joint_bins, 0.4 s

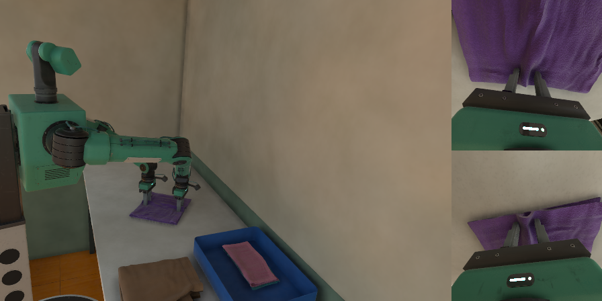R joints 83 4 -127 63 -77 53 105, 650 -19 19, 0 0 -100, -74 -67 0, 34. L joints 62 32 -94 96 64 -74 20, 526 121 18, 0 0 -100, -75 -66 0, 33. Torso joints 743. Base. Camera -173 -1333 889, 61 73 -32, 79 -61 11

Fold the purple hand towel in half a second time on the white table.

128 127 128 127 128 128 128 62 128 129 128 128 129 128 127 61 128 128 128 128
